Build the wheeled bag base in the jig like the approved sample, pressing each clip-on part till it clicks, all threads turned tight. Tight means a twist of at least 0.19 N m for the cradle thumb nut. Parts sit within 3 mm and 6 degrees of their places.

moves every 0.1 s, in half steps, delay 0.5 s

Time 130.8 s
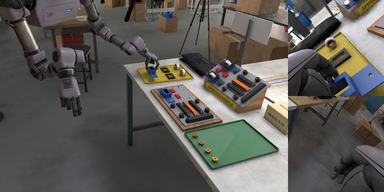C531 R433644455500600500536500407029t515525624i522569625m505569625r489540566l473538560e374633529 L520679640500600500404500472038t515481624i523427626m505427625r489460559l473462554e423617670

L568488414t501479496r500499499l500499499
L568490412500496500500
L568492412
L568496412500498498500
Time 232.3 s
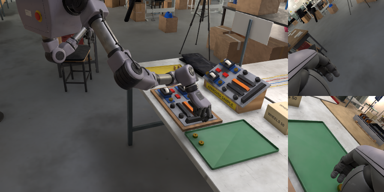C531 R571672483500600500569500428033t515523624i523571625m505571625r489540566l473538559e487604457 L409643667500600499495499400059t515491624i524416625m505416625r489460566l473462560e376633579

R500520500
hold
hold
hold
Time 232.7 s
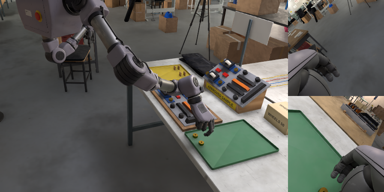C531 R571678465500600500559500419033t515523624i523571625m505571625r489540566l473538559e488596450 L409643667500600500495500400059t515491624i524416625m505416625r489460566l473462560e376633579

R500500500
R500506500
R502524500
R504540500500500498500
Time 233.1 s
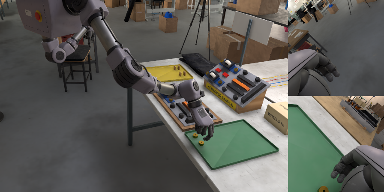C531 R571681464499600500558501418033t515523624i523571625m505571625r489540566l473538559e487600452 L409643667500600500495500400059t515491624i524416625m505416625r489460566l473462560e376633579

R502544500
R500540500t500501500i500498500m500498500
R500528500t500504500i500495500m500496500
R498518500m500496500
R500508500t500504500i500495500m500496500
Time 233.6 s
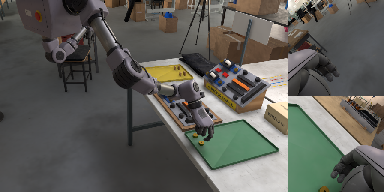C531 R571683464499600500558501418033t515523624i523571625m505571625r489540566l473538559e486603454 L409643667500600500495500400059t515491624i524416625m505416625r489460566l473462560e376633579

R500502500t500503500i500495500m500496500
Rt500503500i500495500m500496500
Rt500503500i500495500m500496500
Rt500499500i500499500m500495500
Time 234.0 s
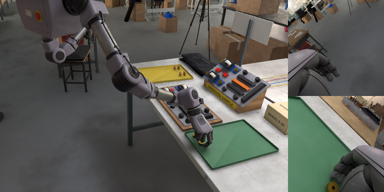C531 R571691464500600500558500418030t515524624i522569625m505569625r489540566l473538559e485609461 L409643667500600500495500400059t515491624i524416625m505416625r489460566l473462560e376633579

Rt500501500i500498500m500499500
R500496500t501508498i500496498m500498498r500500499l500500499
R500484500t501514497i499493498m500497498r500500497l500500497
R499468506500498500500m500496498
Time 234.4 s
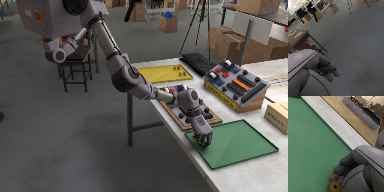C531 R571692464500600500558500418021t515528624i522563626m505564625r489540566l473538559e484610462 L409643667500600500495500400059t515491624i524416625m505416625r489460566l473462560e376633579

R494448525500488500500m500495499r500500497
R484440550500480502500i499492498r500500497l500500498
R477448574500476502500t501513496m500494497l500500498
R470462593500474500500t502515496i499491497m500493497r500500497l500500498
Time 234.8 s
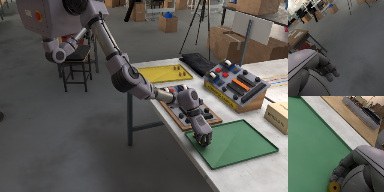C531 R571692464500600500558500418020t515527624i522561626m505562625r489540566l473538559e484610462 L409643667500600500495500400059t515491624i524416625m505416625r489460566l473462560e376633579

R467472603500472500500t502516495i499490497r500501497l500500498
R467480603500472502500l500501498
R469484601500474502500r500501497l500501498
R469486603502474500500r500501498l500501498
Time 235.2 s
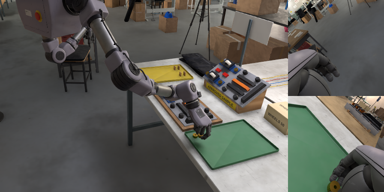C531 R570682470500600500564500423018t515529624i522562626m505562625r489540562l473538556e485603454 L409643667500600499495499400059t515491624i524416625m505416625r489460566l473462560e376633579

R467488605502472500500
R469490601500472500500
R469490603500474500500m500493497r500501499l500501499
R469490601502474500500
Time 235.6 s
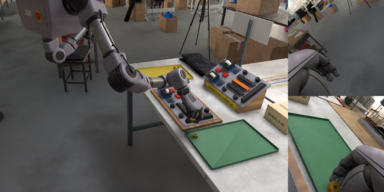C531 R563676490500600499578500437017t515530624i522561626m505562625r488541559l473538554e481607455 L409643667500600500495500400059t515491624i524416625m505416625r489460566l473462560e376633579

R469492601502474500500
R469492601500474500500
R467494603500474500500
R467496601502474500500
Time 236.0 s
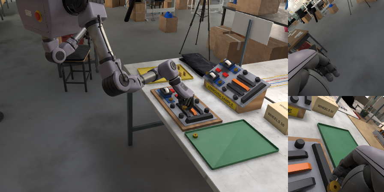C531 R555673513500600499589500455017t515530624i522561626m505562625r488542557l473539552e473620468 L409643667500600500495500400059t515491624i524416625m505416625r489460566l473462560e376633579

R467496603502472500500
R469498603500474500500
R469500603500474500500
R467502603502472500500
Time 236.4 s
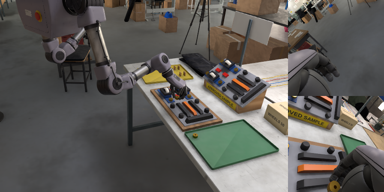C531 R548671535500600500596500473017t515530624i522561626m505562625r488543556l472540551e464630486 L409643667500600500495500400059t515491624i524416625m505416625r489460566l473462560e376633579

R467510601502474502500
R470522595500474502500
R475538581500476500500
R481546556502480500500
